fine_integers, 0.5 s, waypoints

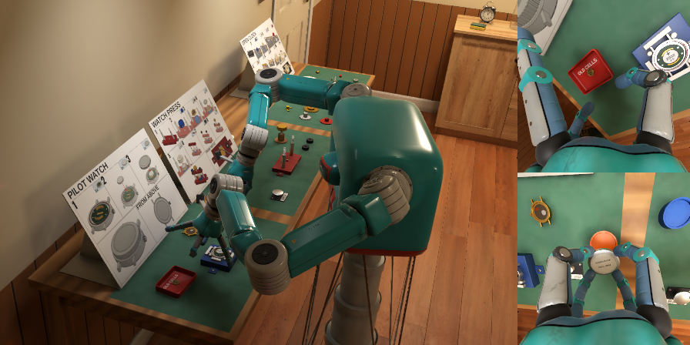R 414 -149 80, 28 1 -96, -85 -46 -26, 41, tips 0 -27 123, 27 0 123, 0 27 123, -27 0 123. L 485 167 98, 34 0 -94, -27 -96 -9, 45, tips 0 29 111, 96 0 109, 0 -29 111, -96 0 108. Base. Camera 331 1489 1108, 0 -87 -50, -100 -3 5
41375,-14858,8020,-25293,15406,-3515,4087,0,-2694,12329,2712,0,12329,0,2734,12302,-2722,0,12297,48495,16662,9760,-30175,4487,-5221,4451,0,2906,11146,9619,0,10863,0,-2885,11144,-9606,0,10829,0,0,0

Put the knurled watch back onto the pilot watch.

42251,-2338,7964,-26146,15963,-1712,2588,0,-1999,12065,1826,100,12094,100,1756,12004,-1905,100,12061,54004,25002,13355,-28349,4213,-10298,4490,0,2945,11220,9619,0,10876,0,-2900,11137,-9617,0,10818,1,0,-3
